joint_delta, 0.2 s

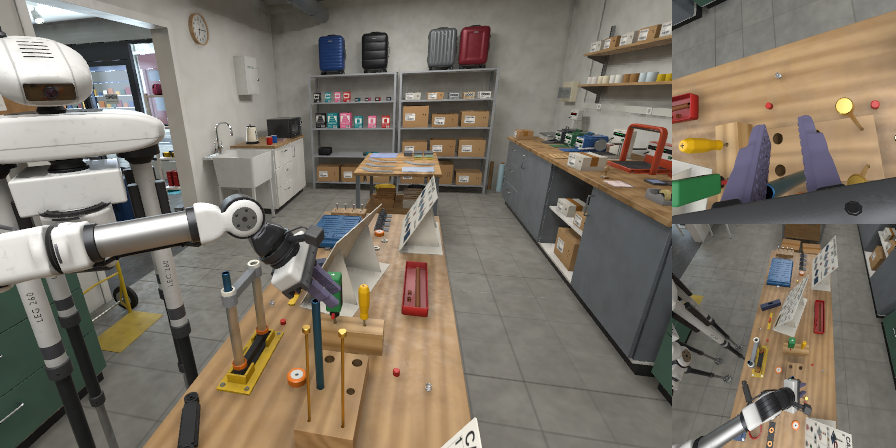R joints 23 109 -83 103 -78 52 38, 693 389 335, 20 61 -76, 76 -59 -27, 24. Torso joints 681. Base. Camera 1182 107 685, -80 48 -35, 53 85 -3

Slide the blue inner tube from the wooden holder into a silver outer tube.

R512495506537475483444500 B500500500
